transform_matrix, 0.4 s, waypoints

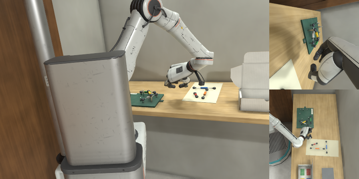R 558 -299 71, 69 -6 -72, 11 99 2, 6, tips 24 47 154, 25 86 157, 9 61 103, -14 57 92, -30 56 83. Camera -706 -170 496, 94 10 -31, 7 -99 -11
matrix: -0.714 0.109 0.691 0.558 0.092 0.994 -0.062 -0.299 -0.694 0.020 -0.720 0.071; gripper: 0.006; thumb: 0.024 0.047 0.154; index: 0.025 0.086 0.157; middle: 0.009 0.061 0.103; ring: -0.014 0.057 0.092; little: -0.030 0.056 0.083

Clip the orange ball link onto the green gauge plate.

matrix: -0.673 0.340 0.657 0.576 0.271 0.940 -0.209 -0.444 -0.688 0.037 -0.724 0.037; index: 0.025 0.087 0.157; middle: 0.009 0.062 0.105; ring: -0.014 0.057 0.093; little: -0.030 0.056 0.084
